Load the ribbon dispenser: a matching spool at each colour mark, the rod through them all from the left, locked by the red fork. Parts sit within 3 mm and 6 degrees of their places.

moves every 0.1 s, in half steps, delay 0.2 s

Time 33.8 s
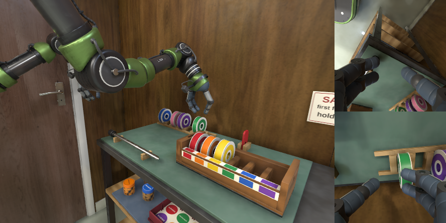C514 R536539422518597517430500571030t500476646i512523646m488523646e460499357 L419527436527596501527491596030t500524646i512477647m488477647e337514373

hold
hold
hold
R499498498
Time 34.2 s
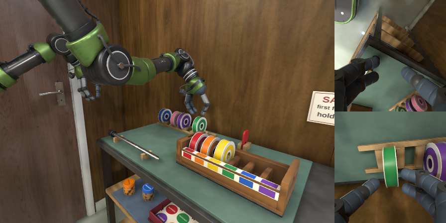C514 R535542430518597518430500571030t500476646i512523646m488523646e461495363 L419527436527596501527491596030t500524646i512477647m488477647e337514373

hold
R498504501t500503499i500499500m500499500
R500516504t500506498i500497499m500496499
R503526505t500502499i500499500m500499500
R503530505t500499500m500499500
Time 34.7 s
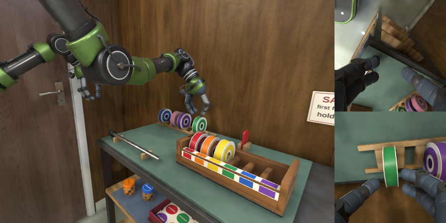C514 R535542430518597518430500571030t500477646i512523646m488523646e461495363 L419527436527596501527491596030t500524646i512477647m488477647e337514373

R503528505t500497501
R502522503
R501514502
hold
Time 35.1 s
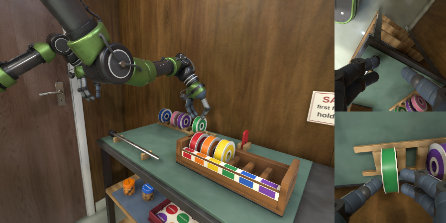C514 R536547431518597518430500571026t500479645i512522646m488522646e462494364 L419527436527596501527491596030t500524646i512477647m488477647e337514373

hold
hold
Rt500504500i500497500m500497500
Rt500505500i500496500m500496500
Rt500505500i500496500m500496500
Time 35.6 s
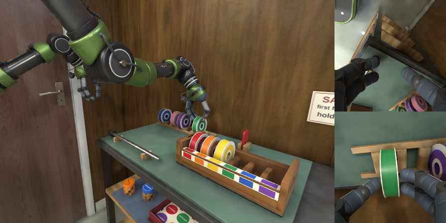C514 R536549431518597518430500571027t500478645i512522646m488522646e462494364 L419527436527596501527491596030t500524646i512477647m488477647e337514373

Rt500505500i500496500m500496500
Rt500501500i500499500m500499500
Rt500504498i500498499m500497499
Rt500507497i500495498m500495498
Rt500509496i500494498m500494498
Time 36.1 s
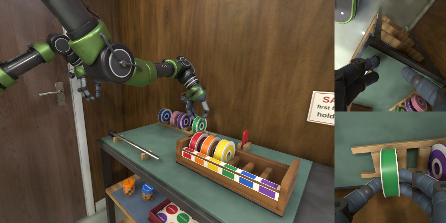C514 R536549431518597518430500571021t500481646i512519647m488519647e462494364 L419527436527596501527491596030t500524646i512477647m488477647e337514373

R499494498t500508497
R498474497i500493498m500493498
R499450494
R500428474
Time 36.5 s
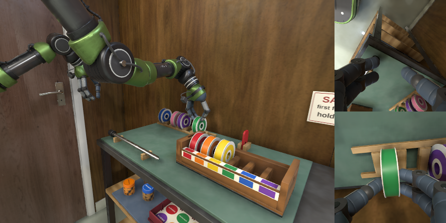C514 R536549431518597518430500571019t500483645i512519646m488519646e462494364 L419527436527596501527491596030t500524646i512477647m488477647e337514373

R505418452
R510420425
R513428407
R513438395498500501500
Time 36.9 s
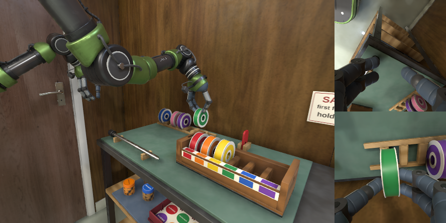C514 R537539428518597518430500571019t500483645i512519646m488518646e462496362 L419527436527596501527491596030t500524646i512477647m488477647e337514373

R513446388
R513458386497500502500
R514466383
R516474382497500502500
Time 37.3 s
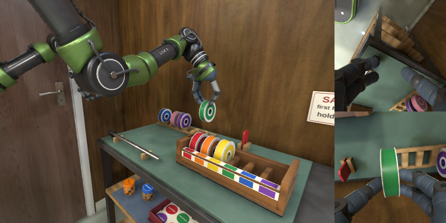C514 R540526408518597518430500571019t500483645i512519646m488518646e461501353 L419527436527596501527491596030t500524646i512477647m488477647e337514373

R515478380
R515480380497500502500
R515482380
R515486380497500502500
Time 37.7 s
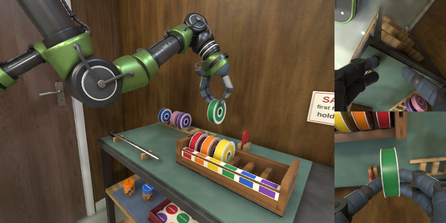C514 R543522386517597517430500571019t500483645i512519646m488518646e460505343 L419527436527596501527491596030t500524646i512477647m488477647e337514373

R512494384
R513500388498502501500
R513508395
R510512411
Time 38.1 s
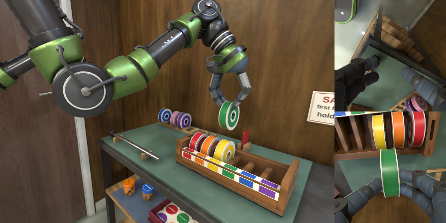C514 R545520368516598515430500571019t500483645i512519646m488518646e459507334 L419527436527596501527491596030t500524646i512477647m488477647e337514373

R506512430498500501500
R502506458
hold
R498500497
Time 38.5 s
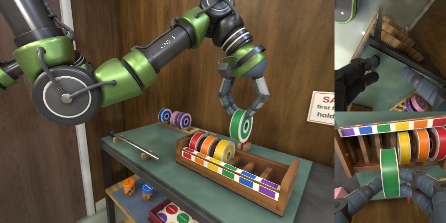C514 R548522351515598515430500572019t500483645i512519646m488518646e456509328 L419527436527596501527491596030t500524646i512477647m488477647e337514373

hold
hold
R499520498503500501500
R501544497504498502500
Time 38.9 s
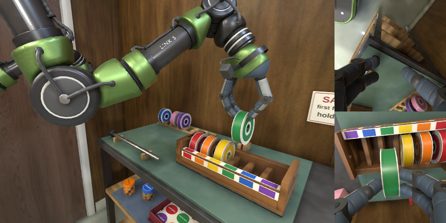C514 R548523349515598515430500571019t500483645i512519646m488518646e456509327 L419527436527596501527491596030t500524646i512477647m488477647e337514373

R499566498
R497572499
R497566499
R497556499
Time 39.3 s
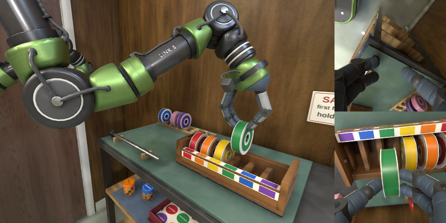C514 R548529349513598516430498571019t500483645i512519646m488518646e454510326 L419527436527596501527491596030t500524646i512477647m488477647e337514373

R497546499
R497542499
R496534498
R497524499
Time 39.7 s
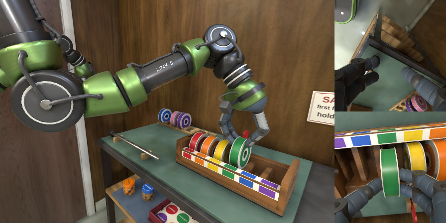C514 R548542349513598516429498571019t500483645i512519646m488518646e451511325 L419527436527596501527491596030t500524646i512477647m488477647e337514373

R497512499
hold
hold
hold
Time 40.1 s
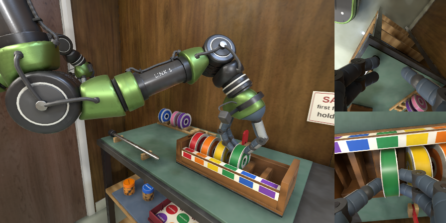C514 R548546349513598516429498571018t500483645i512518646m488518646e449511325 L419527436527596501527491596030t500524646i512477647m488477647e337514373

R497500499500500500500
Rt500504499i500497499m500497499
R499500498t500501500i500500501m500500501
R499500498500500500500t500499500i500502500m500502500
R499500498t500497500i500503500m500503500
R497486499t500496500i500504500m500504500
R497458502i500503500m500503500
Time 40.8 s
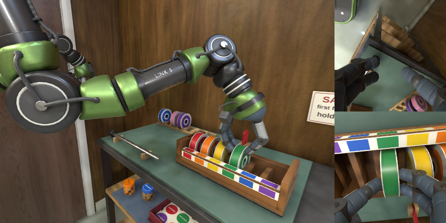C514 R548546349513598517429497571021t500481645i512519646m488519647e449511324 L419527436527596501527491596030t500524646i512477647m488477647e337514373

R489438521
R473438552501500497500t500499500
R458456583t500499500
R446476607502500496500t500499500
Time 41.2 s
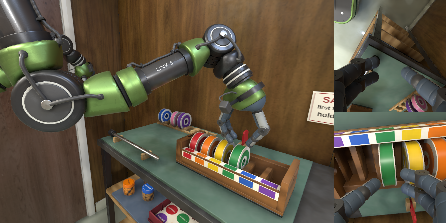C514 R548540350513598517429497571027t500478645i512522646m488522647e451511325 L419527436527596501527491596030t500524646i512477647m488477647e337514373

R443490616t500499500
R442498619503500498500t500499500i500501500
R443500620505500497500
R443500620
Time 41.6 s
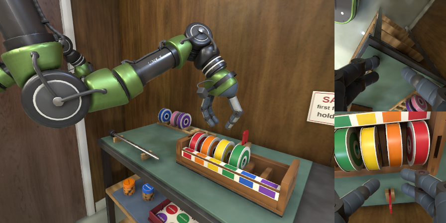C514 R539535370515597517429499571029t500477645i512522646m488522647e449511329 L419527436527596501527491596030t500524646i512477647m488477647e337514373

R442500619504500495500
R442500619
R442500619502500496500
R442498619503500498500
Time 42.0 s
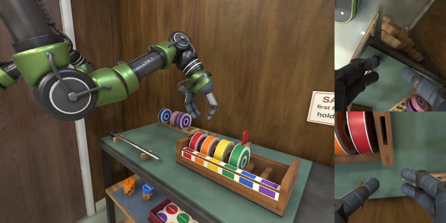C514 R531535389517597519430499571029t500476645i512523646m488522647e448510336 L419527436527596501527491596030t500524646i512477647m488477647e337514373

R442500619503500498500
R442500619505500497500
R442498619504500495500
R442498619
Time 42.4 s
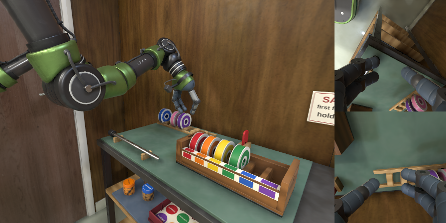C514 R521536410520596520430499571029t500476645i512523646m488522647e448508345 L419527436527596501527491596030t500524646i512477647m488477647e337514373

R442498619502500496500
R442500619503500498500
R442500619505500497500
R444500618505500497500
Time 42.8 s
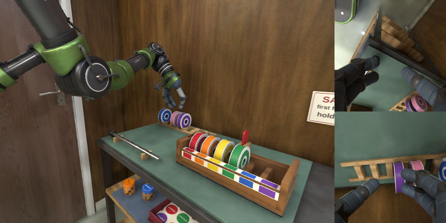C514 R511536432522595521430500571030t500476645i512523646m488522647e448503357 L419527436527596501527491596030t500524646i512477647m488477647e337514373

R444506615504500495500
R446518609
R453526595
R464530574
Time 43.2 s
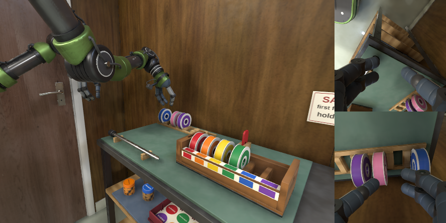C514 R500537456525594523430501572030t500476645i512523646m488522647e447494372 L419527436527596501527491596030t500524646i512477647m488477647e337514373

R476524548
R486514523
hold
hold
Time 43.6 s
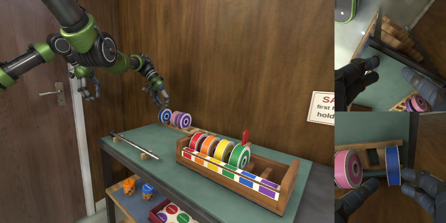C514 R494542469525594523430501572030t500476645i512523646m488522647e446483384 L419527436527596501527491596030t500524646i512477647m488477647e337514373

hold
hold
hold
hold
R502498496
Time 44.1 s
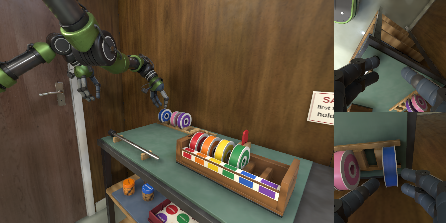C514 R494542470525594524430501571030t500476645i512523646m488522647e446482385 L419527436527596501527491596030t500524646i512477647m488477647e337514373

hold
hold
hold
hold
R498508501t500502500i500499500m500498500
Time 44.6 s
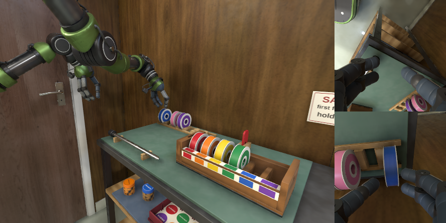C514 R494542470525594524430500571030t500476645i512523646m488522647e446483385 L419527436527596501527491596030t500524646i512477647m488477647e337514373

R500520504499500503500t500505499i500496499m500496499
R501526506t500501500i500499500m500499500
R505528504i500499500
R505524504
R504518502
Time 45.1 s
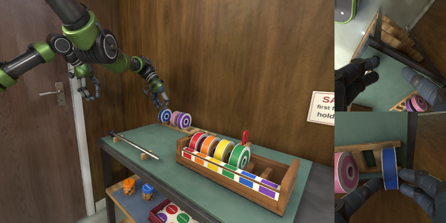C514 R494545470524594524430500572025t500479645i512521646m488520646e446480387 L419527436527596501527491596030t500524646i512477647m488477647e337514373

hold
R499502498
hold
hold
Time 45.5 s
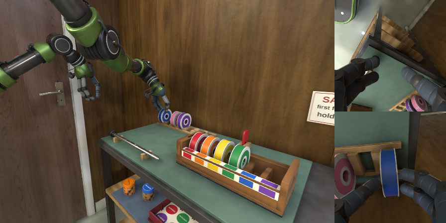C514 R495549471524594523430500572026t500478645i512521646m488521646e447477389 L419527436527596501527491596030t500524646i512477647m488477647e337514373

hold
Rt500505500i500496500m500495500
hold
Ri500496500m500495500
Rt500499500i500496500m500500499
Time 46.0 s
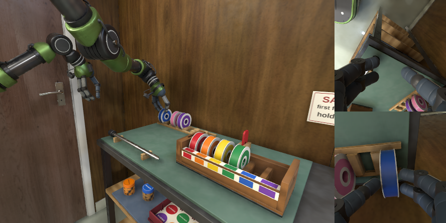C514 R495549472524594524430500571023t500479645i512520646m488519647e447477389 L419527436527596501527491596030t500524646i512477647m488477647e337514373

Rt500502499i500499500m500498499
Rt500506498i500497499m500495499
Rt500510496i500496498m500493498
Ri500495498
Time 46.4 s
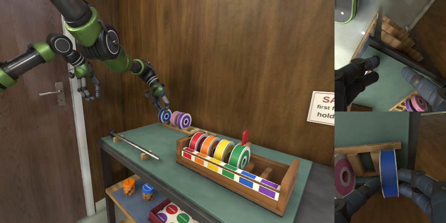C514 R495549471524594524430500571021t500480645i512518647m488518646e447477389 L419527436527596501527491596030t500524646i512477647m488477647e337514373

R500482496t500509497i500494498m500493498
R500458496t500508498
R504430488
R513408471
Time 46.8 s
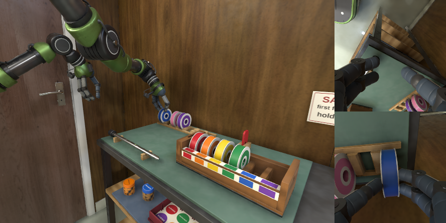C514 R495548471524594523430500571019t500482645i512518646m488518647e447478389 L419527436527596501527491596030t500524646i512477647m488477647e337514373

R520400450498500501500
R530402432497500502500
R537414416495500503500
R544432404
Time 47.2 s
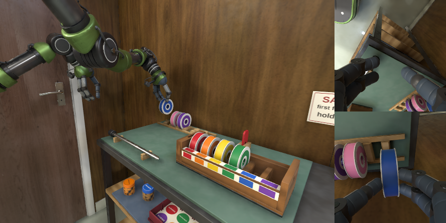C514 R498533466523594523430500571019t500482645i512518646m488518647e447484383 L418527436527596501527491596030t500524646i512477647m488477647e337514373

R548454392497500502500
R553474384497500502500
R553488382497500502500
R553494382497500502500
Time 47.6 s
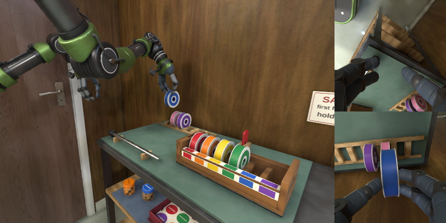C514 R505521449522595522430500571019t500482645i512518646m488518647e450492374 L419527436527596501527491596030t500524646i512477647m488477647e337514373

R553496382497500502500
R553494382
R553494382497502502500
R552496383
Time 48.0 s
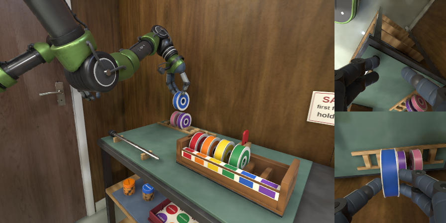C514 R515520428520596520430500571019t500482645i512518646m488518647e452500361 L419527436527596501527491596030t500524646i512477647m488477647e337514373

R552496383497500502500
R552496383
R553494382497500502500
R552496380
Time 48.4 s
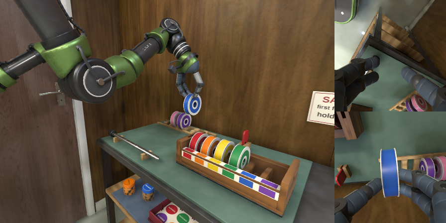C514 R525520407518596519430500571019t500482645i512518646m488518647e454504350 L419527436527596501527491596030t500524646i512477647m488477647e337514373

R552494383
R552496383498500501500
R552494383497500502500
R552494383
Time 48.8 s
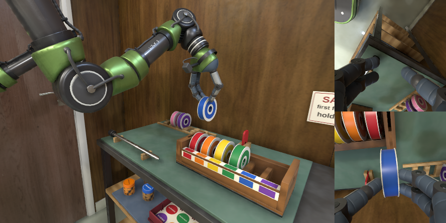C514 R535519386517597518430499571019t500482645i512518646m488518647e455507341 L419527436527596501527491596030t500524646i512477647m488477647e337514373

R552496383
R551500386496502500500
R548504388
R546510393497500502500
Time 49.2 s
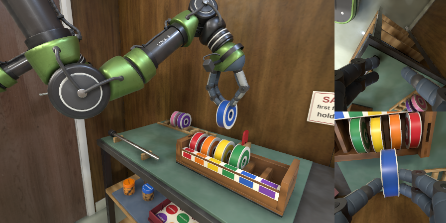C514 R543519368516597517430499571019t500482645i512518646m488518647e457508334 L419527436527596501527491596030t500524646i512477647m488477647e337514373

R541514404
R534514422
R521510447
R508504471
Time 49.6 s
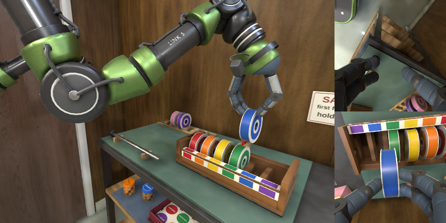C514 R552521348514598515430499571019t500482645i512518646m488518647e460508328 L419527436527596501527491596030t500524646i512477647m488477647e337514373

R501500490
hold
hold
hold
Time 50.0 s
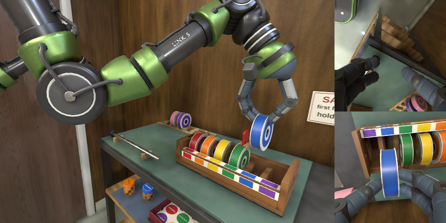C514 R555523341514598515430500571019t500482645i512518646m488518647e461508326 L419527436527596501527491596030t500524646i512477647m488477647e337514373

hold
hold
R496498500
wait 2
R496496500
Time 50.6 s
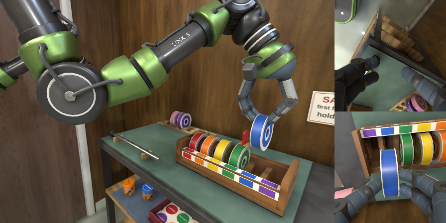C514 R555523342515598515430500571019t500482645i512518646m488518647e461508326 L419527436527596501527491596030t500524646i512477647m488477647e337514373

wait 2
R498520497501498502500
R498544497
R498566497501498502500
R499572498
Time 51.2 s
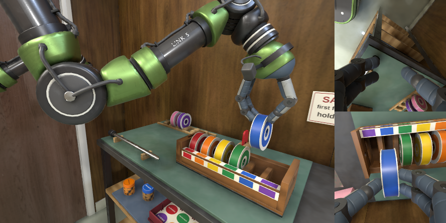C514 R555523342515598515430500571019t500482645i512518646m488518647e460508326 L419527436527596501527491596030t500524646i512477647m488477647e337514373

R497566499
R497556499
R496548498t500507498m500492497
R497540499
